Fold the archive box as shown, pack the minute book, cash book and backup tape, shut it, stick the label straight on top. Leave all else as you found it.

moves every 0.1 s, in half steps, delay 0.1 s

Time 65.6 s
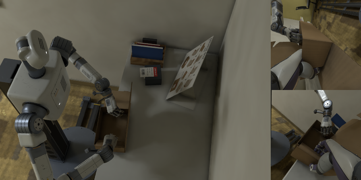C558 R447933426501600507510493599044t515518624i521576625m504577625r488574622l472574609e385873348 L462940483565575489515501599000t516462624i522450624m505450626r488450620l473450609e381879566

R503504497487500502500t500506500i500495500m500496500r500499500l500498500
R503504497487502502500t500507499i500495500m500496499r500498500l500497500
R501502496487502502500t500508498i499494499m500495499l500497500
R503502497489500502500t501508499i499493499m500494499l500497500
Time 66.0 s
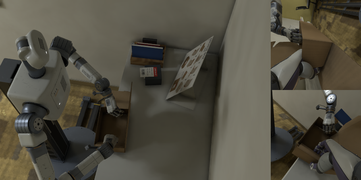C558 R447933425500600496511504599035t515523624i521573625m504573625r488572622l472571609e387873349 L462940483565575489515501599000t516462624i522450624m505450626r488450620l473450609e381879566

R504502495489500500500t501508499i500492499m500494499r500498500
R503502497487500502500t501508499i500492499m500495499l500498500
R503502499485500501500t501509498i500492499m500494499r500498499l500497500
R503500499485500501500t501509498i500492498m500494499r500498499l500497500
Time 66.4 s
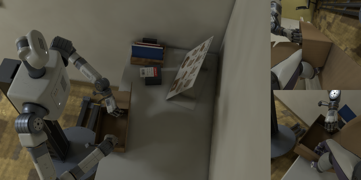C558 R447933424499599488511512599026t516528623i521568625m504569624r488570622l472568610e389873350 L462940483565575489515501599000t516462624i522450624m505450626r488450620l473450609e381879566

R503500497489500502500t500510498i500492498m500494499l500497500
R503498497493500502500t501511498i500491498m500495499l500497500
R501496496t501512497i499490498m500494499
Rt501513496i499489497m500492498r500499500l501498500
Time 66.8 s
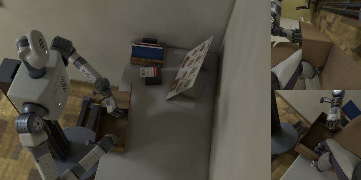C558 R447933424498598482511518598021t516531623i521566625m504567625r488569621l472564610e391874351 L462940483565575489515501599000t516462624i522450624m505450626r488450620l473450609e380879566

Rt501514496i499487497m501491498l501498500
Rt501515495m501491497l500498500
Rt501516495i500488496r500499500l500498500
Rt501517494i500488496m500492497l500498500
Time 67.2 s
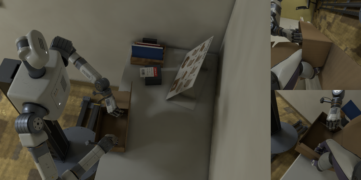C558 R446933423498598481511519598013t515534623i520561625m504562624r488568621l472562610e391873351 L462939483565575489515501599000t516462624i522450624m505450626r488450620l473451609e380879566

Rt502517494r500498500l500498500
R503500503t502517494i500490497
Rt502518493i500489496m500494498l500499500
Rt502520492i499488496m500493498r500498500l500498500
Rt502521492i499487496
Rt502523491i499487495m500492497r500498500
Rt503525490i500485495m501491497r500498500l500498500
Rt503526489i500485494r500498500
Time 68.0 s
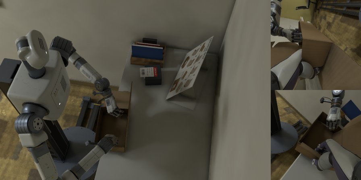C558 R446933423498598482511518598008t515535623i521558624m504558624r488563621l472557610e391873351 L462940483565575489515501599000t516462624i522450624m505450626r488450620l473451609e380879566

hold
Ri498485494m500491496r500498500
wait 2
R504504501r500498500
R504508501
R504512501
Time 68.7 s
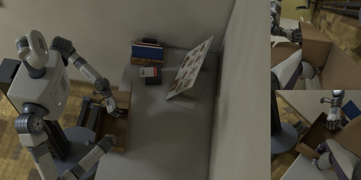C558 R446933423498598482511518598008t515535623i520558625m504558624r488560621l472557610e391873351 L462940483565575489515501599000t516462624i522450624m505450626r488450620l473451609e380879566

R504516501m500491496r500498499
R502520501
R503526499
R503528499
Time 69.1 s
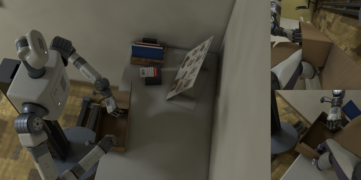C558 R446934423499598482511518598007t515535623i520557624m504557624r488558620l472556610e391874351 L462940483565575490515501599000t516462624i522450624m505450626r488450620l473451609e381879566

R503528497t504529487m501494498
R501526496
hold
hold
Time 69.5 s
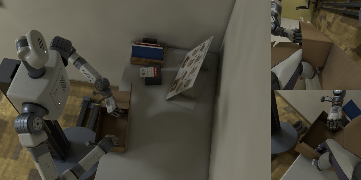C558 R447935423499598482511518598007t515534624i520555624m504556623r488558620l472556610e391874351 L462940483565575489515501599000t516462624i522450624m505450626r488450620l473451609e381879566

R501518496 L497522508t502479492i498508497m500506497r500501500
R501516496 L497516508t500493498i499503499m500502499r500501500
R501514496 L498508506t500501500i501499500m500499500r500499500l500499500
R501510496 L499498504i501500500
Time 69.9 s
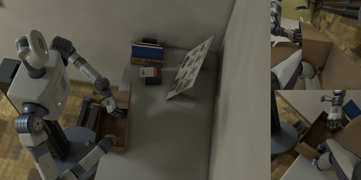C558 R447935424499598482511518598007t515534624i520555624m505556623r488558620l472556610e391874351 L461940483565576490515501599000t516463624i521449624m504450626r488449621l473450609e381879566

L497484503500498506500t500502500i501498500m500498500r500497500l499498500
L495464502497496516500t500503500i501496500m500496500r500495500l500495500
L493440502493494525500t500514499i500485500m500484499r500487500l500481500
L490426503493494533500t500525500i500472501m500472500r500475501l500472501e512492513
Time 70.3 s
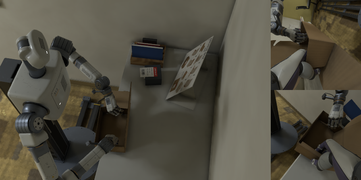C558 R447935424498598482511518598007t516534624i520556624m505556623r488558620l472556610e391874351 L460936484561579490514502599004t516466624i522447624m504447626r488446621l472448609e380879567

L490426511490494535500t499527500i499474502m500472500r500470501l499471501e517484523
L488438523484494535500i499478501m500482500l500480499e518470538
L485462543477494530500m500489499r500487500l501491498e508448556
L485484560472494524500l501495498e493436561
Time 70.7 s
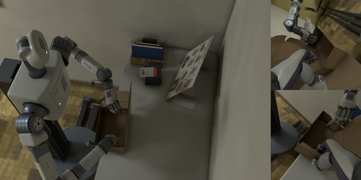C558 R447935423498598482511518598007t516534624i520556624m505556623r488558620l472556610e391874351 L457922486541590486508512599062t515493624i522417626m504416626r488416622l471413610e383875572

L486502571468494518500e476438551
L487514578466494518500e459458526
L489518581465492515500
L487518580465492515500
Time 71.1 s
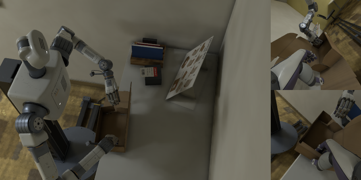C558 R447935423498598482511518598007t516534624i520556624m505556623r488558620l472556610e391874351 L453921502527590464500537593070t515496624i521411626m504411625r488410622l473412610e375863582

L485518579465492515500
L485520579465494515500
L485526579465494515500
L489534573468494514500
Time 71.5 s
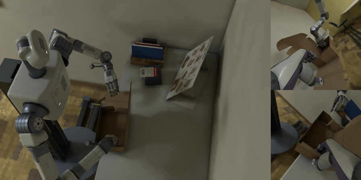C558 R447935423498598482511518598007t515534624i520556624m505556623r488558620l472556610e391874351 L449924518521580444490559580070t515496624i521411626m504411625r488410622l473412610e369866577

L497560556475494512500e529536478
L504582531482498509500e545544473
L508580496
L506560470499500502500
